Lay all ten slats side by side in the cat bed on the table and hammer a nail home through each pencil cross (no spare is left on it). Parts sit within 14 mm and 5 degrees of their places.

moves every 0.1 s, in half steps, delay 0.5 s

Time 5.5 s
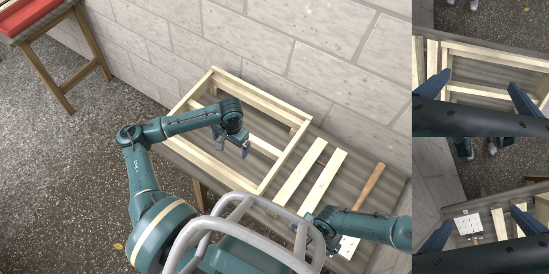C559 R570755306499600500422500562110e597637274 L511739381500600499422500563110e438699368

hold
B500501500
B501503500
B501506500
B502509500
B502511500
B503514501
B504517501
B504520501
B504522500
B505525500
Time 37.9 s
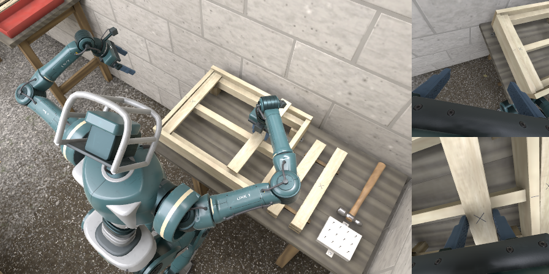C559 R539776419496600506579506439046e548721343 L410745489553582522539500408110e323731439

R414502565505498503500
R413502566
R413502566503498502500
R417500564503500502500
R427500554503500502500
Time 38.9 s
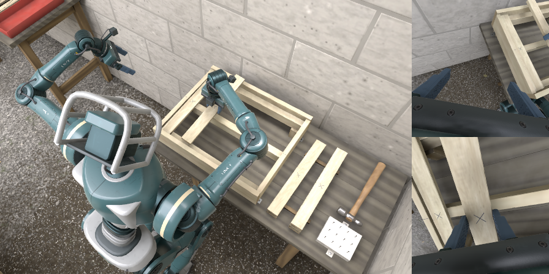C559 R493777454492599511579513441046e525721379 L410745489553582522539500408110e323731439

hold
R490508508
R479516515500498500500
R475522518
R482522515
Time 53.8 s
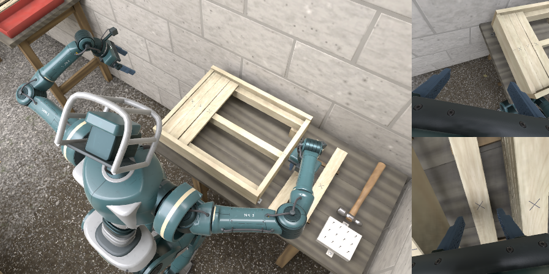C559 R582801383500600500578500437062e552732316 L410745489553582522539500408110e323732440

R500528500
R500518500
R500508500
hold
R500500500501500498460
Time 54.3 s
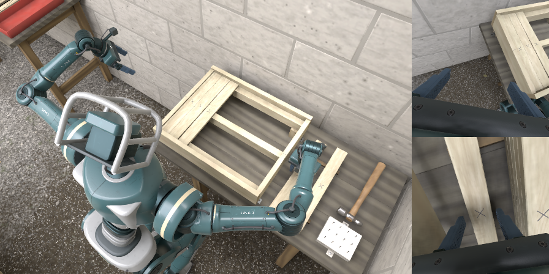C559 R583809385499600500578500437059e552735319 L410745489553582522539500408110e323732440

R500500500500500500460
R500498500500500500460
R500498500500500500460
R500500500500500500490
R500500500500500500490
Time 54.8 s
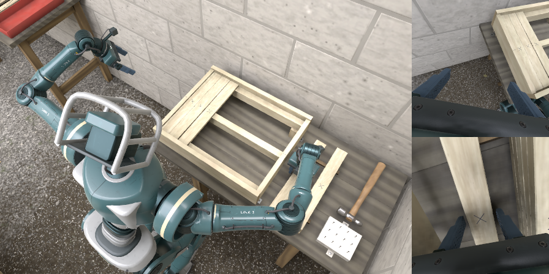C559 R583812385500600500578500437059e552736319 L410745489553582522539500408110e323732440

R499496502500500500490
R500478500
R500454500
R500426500
R497406501
R497396501e498458492
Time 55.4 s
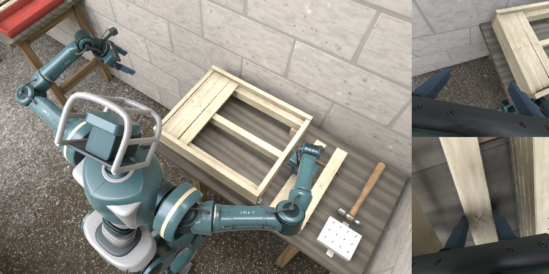C559 R583812385500600500578500437046e552736319 L410745489553582522539500408110e323732440

R493396503e498460496
R480406514502500501500
R461420530
R439448547502498501500
R424476559502498504500
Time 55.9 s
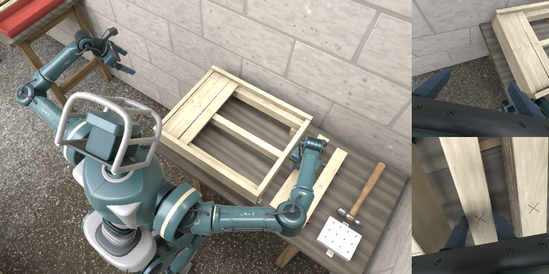C559 R583795385500600500578500437046e552729317 L410745489553582522539500408110e323731440

R418496562504498505500
R415502563505500503500
R415504563505498503500e496490542
R416504566505498503500
R416502566505498503500
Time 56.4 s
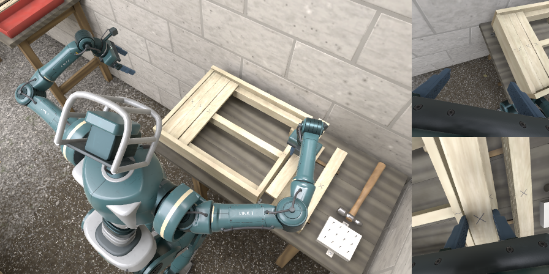C559 R573775392499600502578501438046e552723321 L410745489553582522539500408110e323731439

R417502564504500505500
R415502563504500505500
R415502563503498502500
R415502563503498502500
R417502564505498503500
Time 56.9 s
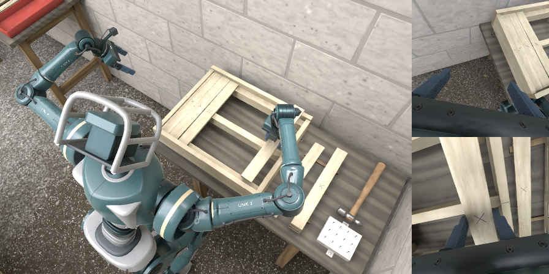C559 R551776409497600506579506439046e550722333 L410745489553582522539500408110e323731440

R418502562505498503500
R417502564505498503500e468494565
R421502560505500503500
R431502552
R458502531
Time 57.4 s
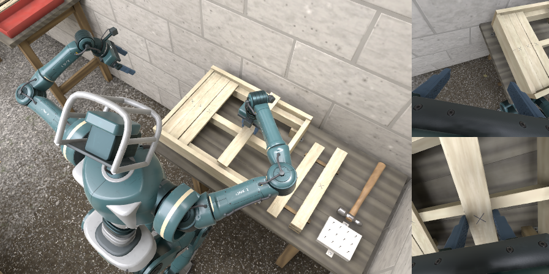C559 R529776426494599508579510440046e546722350 L410745489553582522539500408110e323731440

R487500511502498501500
hold
hold
R488508509501500503500
R478516517504500505500
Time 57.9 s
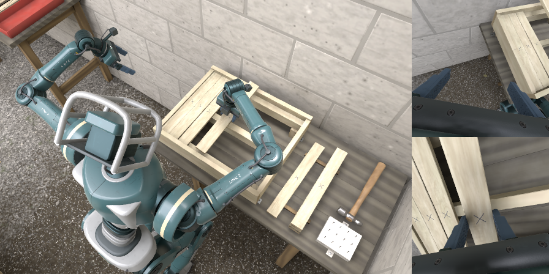C559 R509777442492599512579514441046e538721365 L410745489553582522539500408110e323731440

R478522517
R483522513
R484518507
R485514502
R488516500499500502500
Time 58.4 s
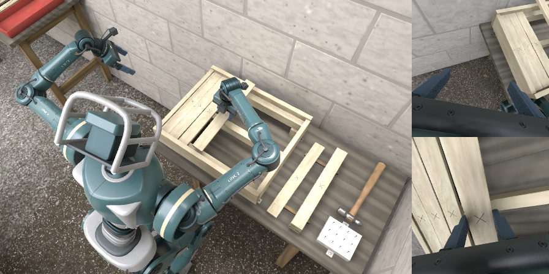C559 R507778443490599513579516441046e537722366 L410745489553582522539500408110e323731440

R495520501496500502500
R499524502495500504500
R498522503495500504500
R495516504
R495510504498500499510
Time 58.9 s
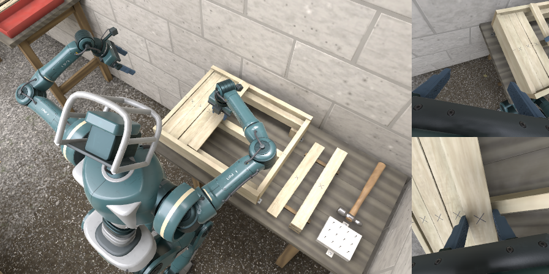C559 R502783446489598514579517442046e536725368 L410745489553582522539500408110e323731440

R498506503500500500508
hold
hold
R500500500499500497504
R501476498
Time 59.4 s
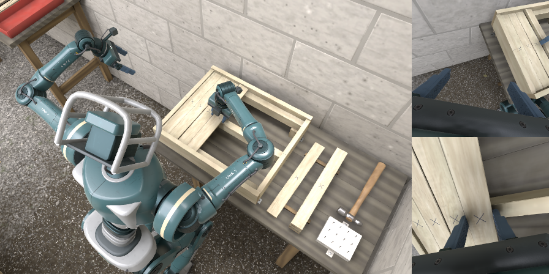C559 R501788446486598511579518441046e534728370 L410745489553582522539500408110e323731440

R509450494499500497506
R536448475498500496500
R564466452498502496500
R582486438497502498500
R587494434495502497500
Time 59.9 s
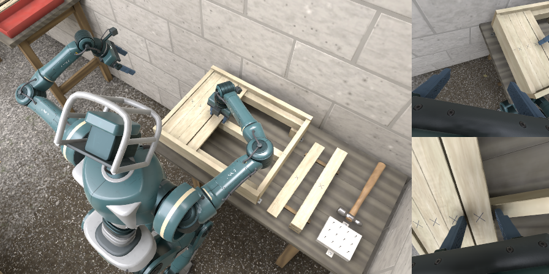C559 R501788447487599510579517441060e534727371 L410745489553582522539500408110e323731440

R589500435496500495500
R588502436496500495500e531492430
R589502435e527496432
R586500435498500496500
R589500435496502495500
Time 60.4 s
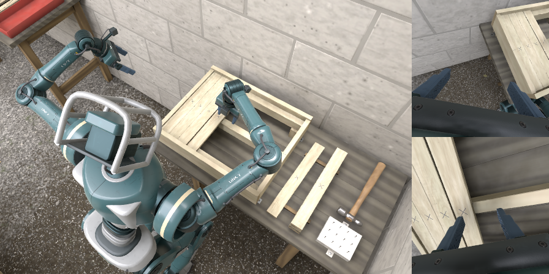C559 R515779436489599509579514440063e543723357 L410745489553582522539500408110e323731440

R589500435496502495500
R589500435496502495500
R587500434
R586500435498500496500
R589500435496500495500
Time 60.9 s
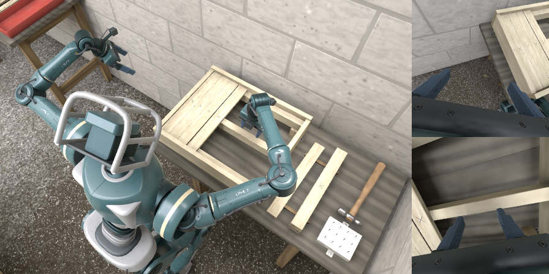C559 R538779419493600506579509439063e549723339 L410745489553582522539500408110e323731439

R589500435496502495500
R588504436496502495500e500498462
R581520439
R572540448498500496500
R546572467
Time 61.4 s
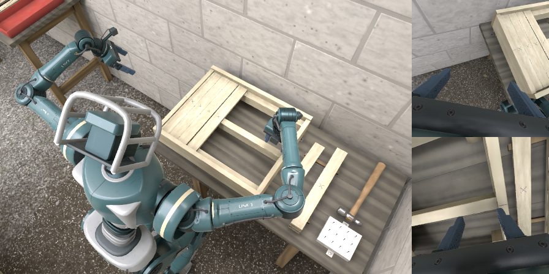C559 R561779401496600504579505438063e552725324 L410745489553582522539500408110e323731439

R519592488
R504594498
R500580500
R500546500
R499516502
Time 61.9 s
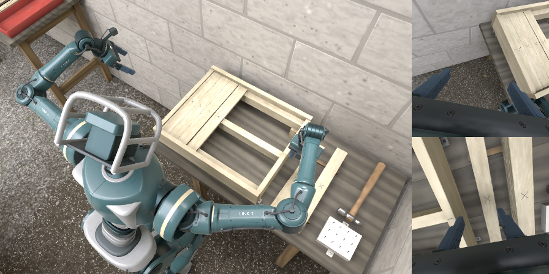C559 R582785385500600501578501438063e552728316 L410745489553582522539500408110e323731440

R499500502
hold
R500502500500500500497
R496518495
R490534489
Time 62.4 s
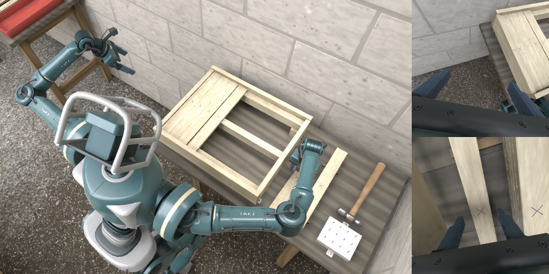C559 R583804384500600500578500438063e552734318 L410745489553582522539500408110e323731440

R492540490
R498538496
R501532498
R500524500
R500512500
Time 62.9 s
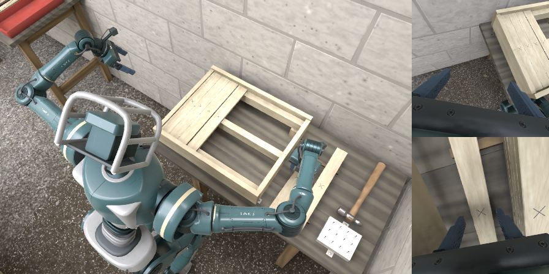C559 R583806384500600500578500438060e552735317 L410745489553582522539500408110e323731440

hold
hold
R500500500500500500460
R500500500500500500460
R500500500500500500460
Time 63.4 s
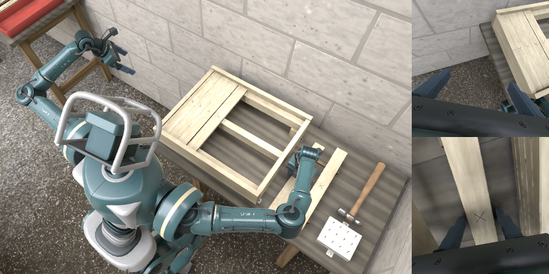C559 R582815383500600500578500438060e552737317 L410745489553582522539500408110e323731440

R500500500500500500460
R500496500500500500490
R500478500500500500490
R500454500500500500490
R499424502e502468489
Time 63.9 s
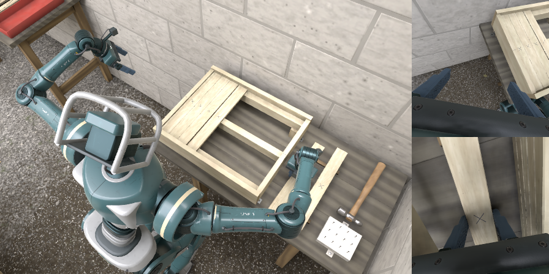C559 R582815383500600501578500438047e552737317 L410745489553582522539500408110e323731440

R499404502
R499392502
R496394500
R485398510
R472408523
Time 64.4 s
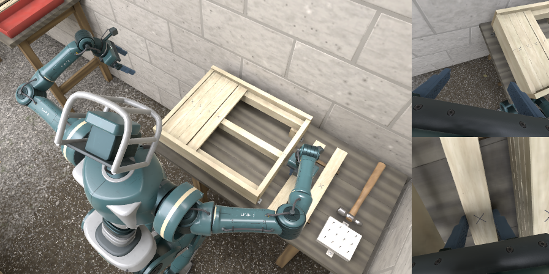C559 R582806383500600500578500438046e552734316 L410745489553582522539500408110e323731439

R448438543503500502500
R427468559504500505500e498482529
R418490565504498505500e499488537
R417498567505498503500e499492544
R415504567505498503500e498494546
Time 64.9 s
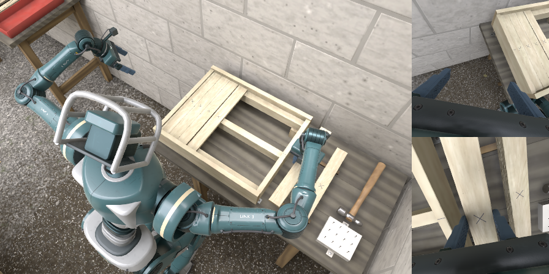C559 R579779385500600501578500438046e552726315 L410745489553582522539500408110e323730439

R415506567504498505500e496496549
R415504567504498505500e494496552
R417502567505500503500
R416502568505498503500
R416504568505498503500
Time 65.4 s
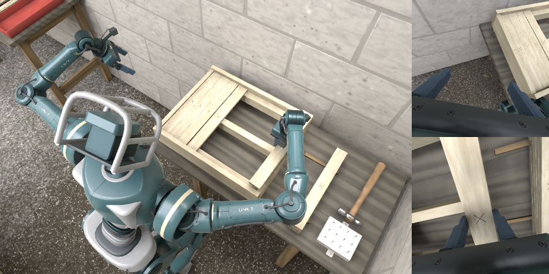C559 R558775402497600505579505439046e551723325 L410745489553582522539500408110e323731440

R415502567507498504500
R417502567
R423502561505498503500
R432502554505498503500
R460500532
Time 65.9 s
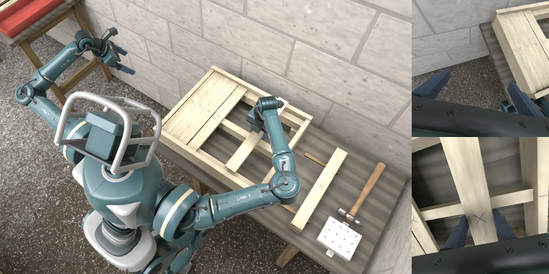C559 R536776421494599508579510440046e549722341 L410745489553582522539500408110e323731440

R486500512e493494512
Re499492497
hold
hold
R490508508501500503500
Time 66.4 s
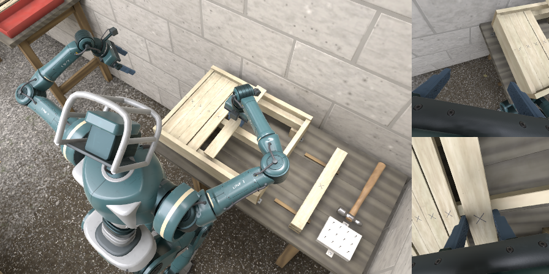C559 R518777435491599512580514441046e543722356 L410745489553582522539500408110e323731440

R479516515502498504500
R476522516
R481522512
R484520507
R484514504
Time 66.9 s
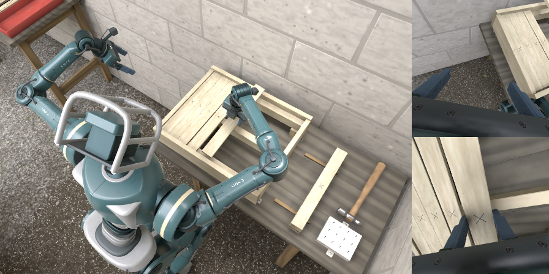C559 R517778436491599513580515441046e543722356 L410745489553582522539500408110e323731440

R489516503499500502500
R495520501496500502500
R499524502495500504500
R498522503495500504500
R497516505
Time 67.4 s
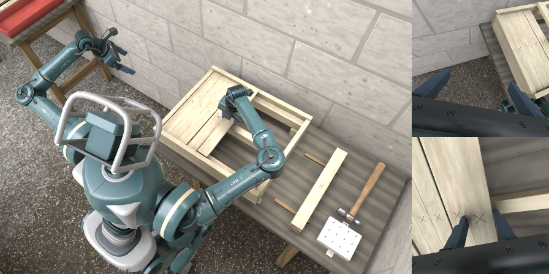C559 R512783439489599513580516442046e541724360 L410745489553582522539500408110e323731440

R495510504498500499510
R496504502500500500508
hold
R500504500
R500500500500500500506
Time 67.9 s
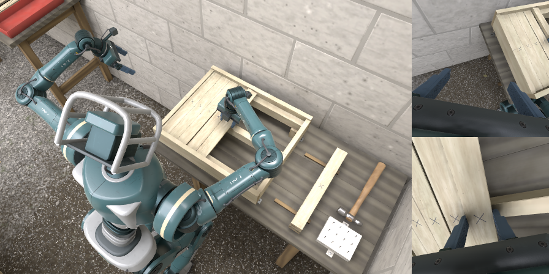C559 R511788439487599510579517442046e540727362 L410745489553582522539500408110e323731440

R501476498499500497500
R510450492498500496503
R534448471
R563468450498502496500
R582486435
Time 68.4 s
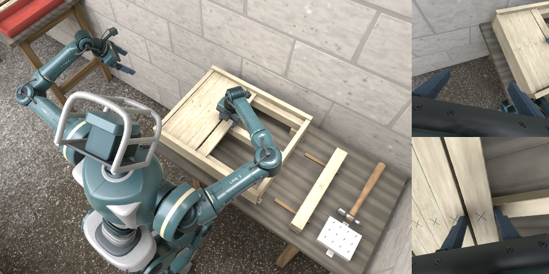C559 R510788440486599510579517442059e540728363 L410745489553582522539500408110e323731440

R584494432497500498500
R586500431497500498500
R586500431496500495500
R588500429e519498427
R585500430498500496500e514496431
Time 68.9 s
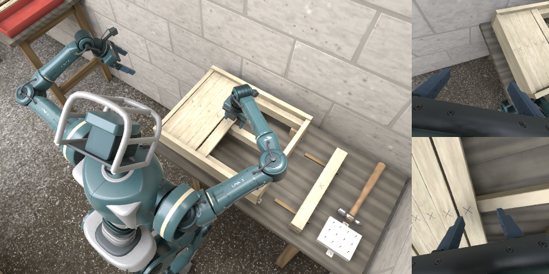C559 R522779430490599509579514441062e545723353 L410745489553582522539500408110e323731440

R584502432498500496500
R585502433496500495500
R586500431
R585500430497500498500
R588500429498500496500
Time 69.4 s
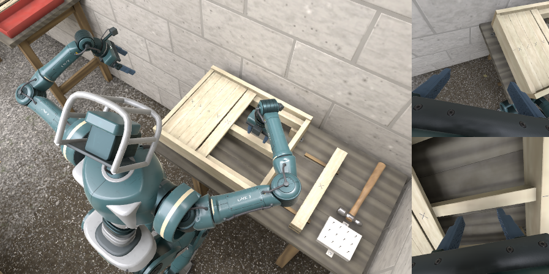C559 R545779412492599506580510441062e551723333 L410745489553582522539500408110e323731440

R586500431496500495500
R586500431
R586500431498500496500
R585500430498502496500e498500473
R584504432496502495500e496494479
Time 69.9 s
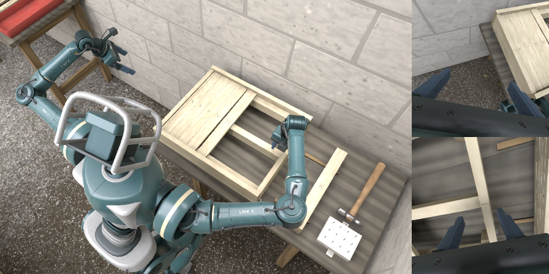C559 R567779393495600504580506441062e552726318 L410745489553582522539500408110e323731440

R578518437496500495500e498502487
R570538447
R543558468499500497500
R516564486
R501544498
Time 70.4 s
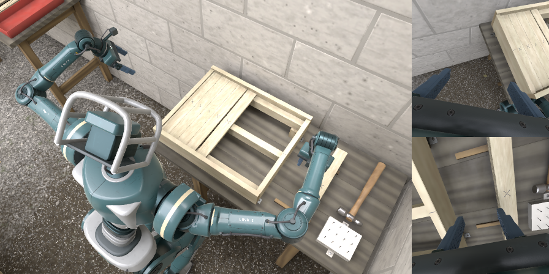C559 R590779374498600501580502440062e551726310 L410745489553582522539500408110e323731439

hold
hold
hold
hold
R506516509500500500497
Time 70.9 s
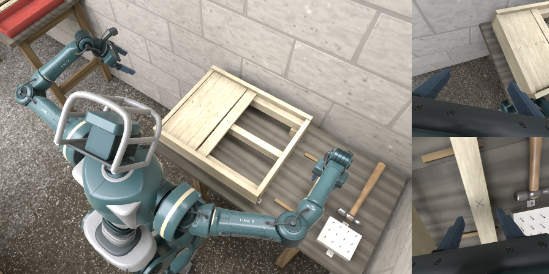C559 R599792366500600500580500440062e551730309 L410745489553582522539500408110e323731439

R512532514
R510542511
R504538505
R500532500
R500524500
R500512500
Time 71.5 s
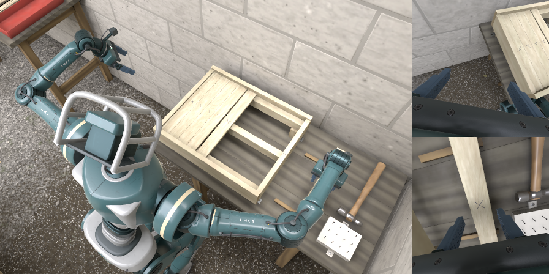C559 R600794368500600500580500440059e552731312 L410745489553582522539500408110e323731439

R500504500
hold
R500500500500500500460
R500500500500500500460
R500500500500500500460
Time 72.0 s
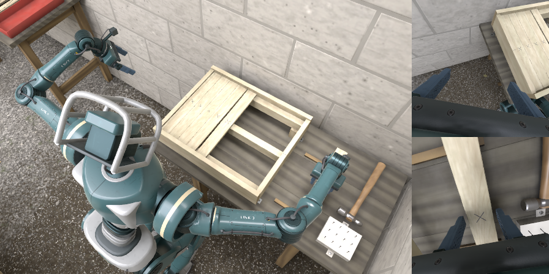C559 R601803368500600500580500440059e552734313 L410745489553582522539500408110e323731439

R500500500500500500460
R500500500500500500490
R500500500500500500490
R499496502500500500490
R492480505
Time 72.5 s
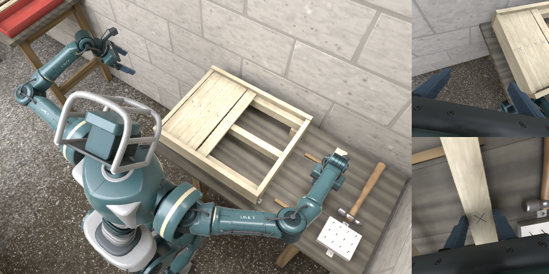C559 R601803368500600500580500440047e552734313 L410745489553582522539500408110e323731439

R483460513
R465438528
R447426538
R437422546
R433424548e501468514
R429438555498500499500
R426452560495500492500
